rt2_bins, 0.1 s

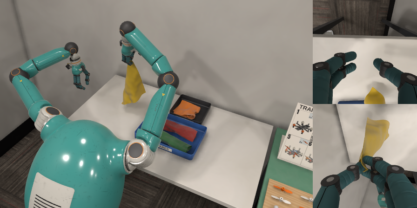R 531 53 350, 35 16 -92, -94 6 -34, 0, tips 0 -7 146, 12 4 148, -12 0 146. L 499 335 122, 6 -19 -98, 100 -2 6, 30, tips 0 24 146, 12 -23 147, -12 -23 147. Base. Camera -632 -590 1163, 71 29 -64, 42 -91 5

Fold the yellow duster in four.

0 129 127 128 125 124 132 255 128 128 128 128 128 128 128 128 128 129 125 128 122 128 128 199 128 128 128 128 128 128 128 128 128 128 128 128
